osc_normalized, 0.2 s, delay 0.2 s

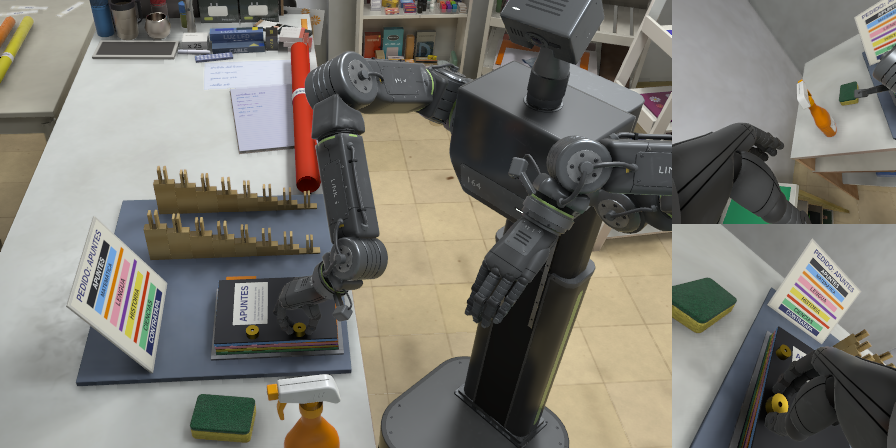R 558 -68 63, 0 0 -100, 59 -81 0, 19, tips 12 22 105, 20 53 105, 5 55 105, -8 36 47, -18 35 42. L 444 224 306, 0 0 -100, -100 0 0, 81, tips 13 10 103, 18 -89 104, 3 -90 105, -11 -90 102, -24 -88 86. Base. Camera 1038 564 990, -50 -56 -66, -75 66 1

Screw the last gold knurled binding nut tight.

[-0.001, -0.004, 0.001, 0.007, -0.003, 0.656, 0.36, 0.000, 0.000, 0.000, 0.000, 0.000, 0.000, 0.000, 0.000, 0.000, 0.001, 0.004, 0.009, -0.003, 0.001, 0.008, 0.001, -0.006, 0.001, 0.000, 0.000, 0.000, -1.00, 0.000, 0.000, 0.000, 0.000, 0.000, 0.000, 0.000, 0.000, 0.000, 0.000, 0.000, 0.000, 0.000, 0.000, 0.000, 0.000, 0.000, 0.000]
